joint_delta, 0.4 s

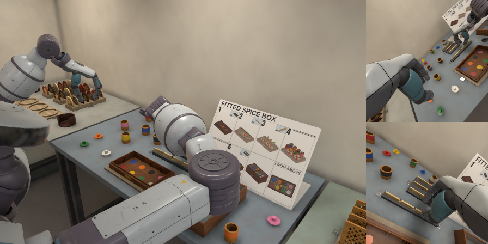R joints 133 1 -91 85 60 -76 71, 767 310 879, 0 0 -100, 95 30 0, 20, tips 21 38 153, 34 78 155, 9 78 155. L joints 5 75 76 115 88 -97 10, 496 620 1066, 0 0 -100, -100 0 0, 36, tips 21 -30 153, 30 -86 155, 6 -86 154. Torso joints 254. Base. Camera 238 -608 1511, 47 77 -43, 86 -51 1

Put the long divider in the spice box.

R486501492503483509509501t500500500i500500500m500500500 L500500499500500501500500t500500500i500500500m500500500 B500500500
